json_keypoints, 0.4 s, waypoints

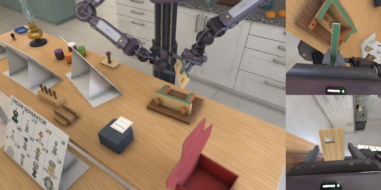R 247 16 956, 0 90 -43, 0 43 90, 90. L 320 38 964, 0 -43 -90, -1 -90 43, 16. Base. Camera 1306 -225 1666, -76 3 -65, 7 100 -4
{"right": {"points": [247.2, -92.2, 1007.8, 247.2, -7.3, 906.7, 247.3, 39.9, 1006.3]}, "left": {"points": [320.9, 89.5, 1072.8, 320.3, 22.3, 971.8, 320.6, 54.5, 956.6]}, "base": [0.0, 0.0, 0.000]}

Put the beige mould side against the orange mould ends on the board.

{"right": {"points": [280.2, -186.1, 1049.0, 279.8, -126.4, 931.2, 280.4, -57.8, 1017.5]}, "left": {"points": [319.4, 88.6, 1098.3, 320.3, 29.3, 993.5, 319.8, 47.5, 985.2]}}
